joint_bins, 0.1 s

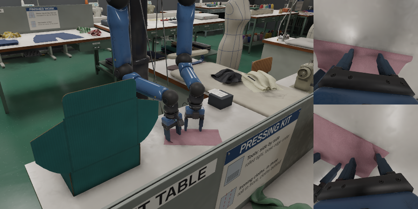R joints -13 -2 91 9 -87 -168, 411 -106 29, 0 16 -99, 1 -99 -16, 60. L joints -29 2 85 1 -83 -7, 413 31 20, 5 -4 -100, 59 81 0, 69. Torso joints 792. Base. Camera 1165 -781 724, -71 53 -46, 59 81 3

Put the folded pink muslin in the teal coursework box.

128 128 127 128 129 128 164 128 128 125 128 130 128 186 128 128 128 128
